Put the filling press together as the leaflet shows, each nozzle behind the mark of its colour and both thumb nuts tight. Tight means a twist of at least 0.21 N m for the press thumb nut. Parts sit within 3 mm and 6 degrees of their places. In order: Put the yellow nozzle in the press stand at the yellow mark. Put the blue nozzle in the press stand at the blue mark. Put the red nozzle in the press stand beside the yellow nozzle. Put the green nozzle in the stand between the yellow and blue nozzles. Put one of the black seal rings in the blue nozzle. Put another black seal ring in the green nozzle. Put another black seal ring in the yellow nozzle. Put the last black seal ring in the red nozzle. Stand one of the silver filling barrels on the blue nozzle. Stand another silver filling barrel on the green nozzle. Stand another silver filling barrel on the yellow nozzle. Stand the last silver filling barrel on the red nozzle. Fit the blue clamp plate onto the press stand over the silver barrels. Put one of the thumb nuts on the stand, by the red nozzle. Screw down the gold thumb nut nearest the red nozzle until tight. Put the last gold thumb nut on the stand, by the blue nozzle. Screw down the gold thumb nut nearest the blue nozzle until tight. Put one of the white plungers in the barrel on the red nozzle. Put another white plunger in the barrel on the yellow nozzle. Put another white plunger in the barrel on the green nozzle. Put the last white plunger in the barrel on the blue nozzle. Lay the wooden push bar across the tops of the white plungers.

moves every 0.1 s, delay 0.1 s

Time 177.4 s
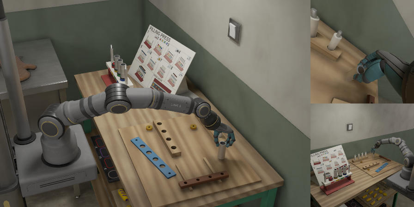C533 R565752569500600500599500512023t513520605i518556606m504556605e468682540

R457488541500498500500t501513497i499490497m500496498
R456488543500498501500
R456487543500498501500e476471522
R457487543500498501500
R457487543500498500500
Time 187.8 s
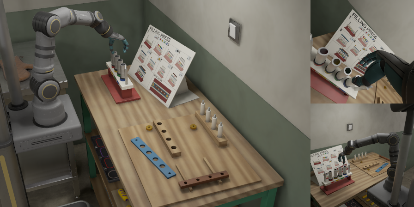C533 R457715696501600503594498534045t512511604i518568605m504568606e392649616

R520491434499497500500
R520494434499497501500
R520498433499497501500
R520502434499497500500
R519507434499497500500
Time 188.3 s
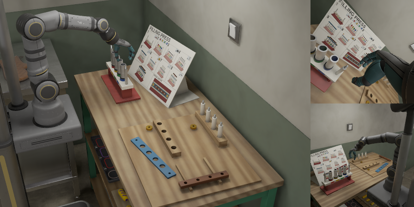C533 R466713668501600503593498538045t512511604i518568605m504568606e381649607

R519511435499497500500
R519515435499497500500
R519518436499496500500
R519521437
R519525438499497500500
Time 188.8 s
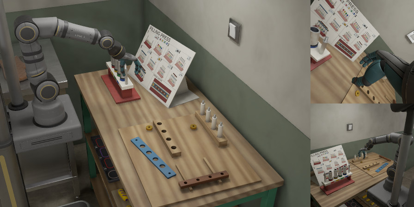C533 R474719642500600502591499542045t512511604i518568605m504568606e380649602

R519528439499497500500
R518531439499497500500
R518533440499497500500
R518534441499497500500
R518534441499497499500
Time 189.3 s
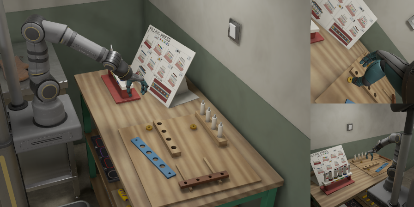C533 R482731617499600502589500546045t512511604i518568605m504568606e391649605

R518534441499496499500
R518534442
R517536448499497499500
R513539457499497499500
R509534471
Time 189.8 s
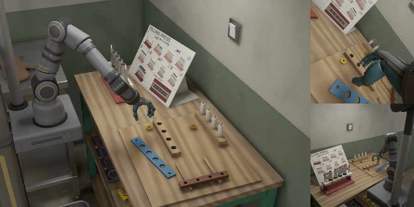C533 R489746594500600501587500550045t512511604i518568605m504568606e415655611

R504522484
hold
hold
hold
hold
hold
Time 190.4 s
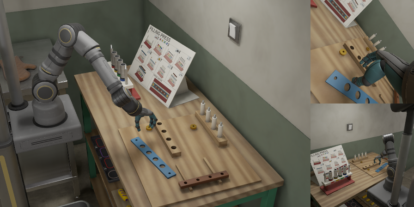C533 R490751591500600501586500551045t512511604i518568605m504568606e420658610

hold
R500501499
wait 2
Ri499501500m500499500
Rt500495501i498506501m500491496
Rt500488501i497514500m500478484
Rt500482500i496517499m501472468
Rt500484498i496514497m501480464
Ri498508498m501491474
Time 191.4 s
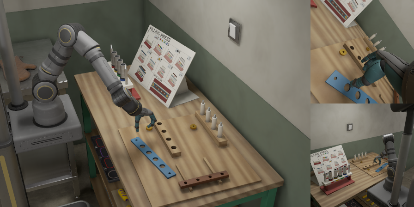C533 R490751591500600500586500551054t512496605i514584605m504541582e420658610

hold
Rm500499495
hold
R502506492t501508500i500494502
R506513480500499500500t501513496i500490499
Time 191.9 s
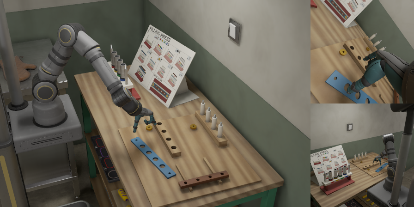C533 R490751591500600500586500551060t512490603i513589604m505537562e420658610

R510521467t500516490i499489496
R513526457500498500500t500511489i500488489
R514528455500497500500t500504493i500495492
R513527456t500501497i500497494
R511525463500498500500t500501499i500500501
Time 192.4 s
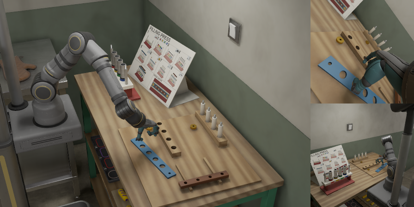C533 R495760576500600500585500553034t513508593i513573596m505537562e434669603

R509522470t500505499i500497501m500500499
R506517479t500501500i500499500m501500500
R503511488t500502500i500496498m500500499
Rt500504500i500494498m500500497
Rt500505499i501494498
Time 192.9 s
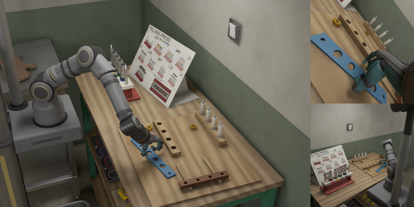C533 R498768567499600501584500555030t513510592i513569595m505537561e439676597

Rt500497500i500502498m500500502
Rt500495500m500500503
R500501499
R500507499
R500513499
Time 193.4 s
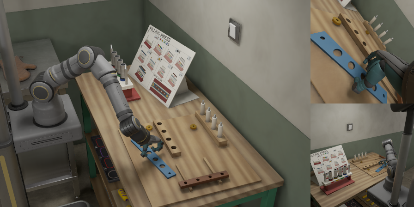C533 R498768567500600500584500554032t513508592i513570593m505537562e439676597

R500516498
R500516498
R499511498
hold
hold
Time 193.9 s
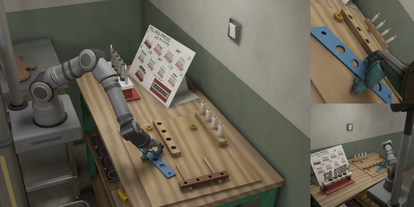C533 R498772567500600500584500555033t513508592i513570592m505537562e440678596

R500505499500500500500
Rt499500500
hold
Rt500505499i500495499
hold
R499504498
Rt501505500i501495500
Rt501505500i501495500
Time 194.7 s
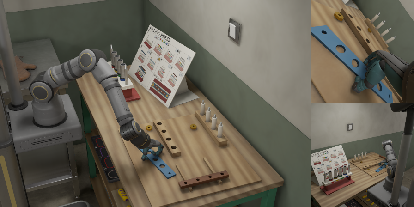C533 R498773567500600500584500555027t513512591i513566591m505537562e440679596

hold
Rt500499500i500500501
Rt500504499i500495499m500500499
Rt500510498i501490497m500500497
Rt501514497i502487495
R499500499m500500497
R500496499t501514497i502486496m500500497
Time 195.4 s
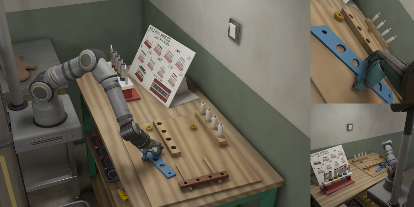C533 R498773567500600500584500555022t513515590i514562591m505537559e440679596

R499487500
R499475501i502486495m500500497
R496465507e484474518
R492456517500501500500e476466524
R486454529500502500500m500500498e466460529
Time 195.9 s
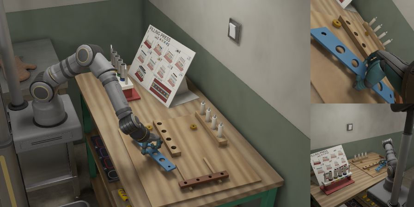C533 R497762569500600500584500554022t513515591i514562592m505537556e436672600

R481456540
R478462548501502500500
R476468553501502500500m500501498
R474472555501503501500
R473475556
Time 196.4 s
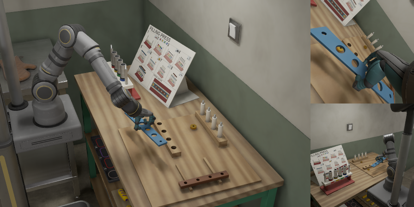C533 R488746589501600500586500551022t513515591i514562592m505538553e415655610

R474476557501502501500
R474477557500502500500
R474477557500502500500
R474476557500502500500
R475476557501502500500
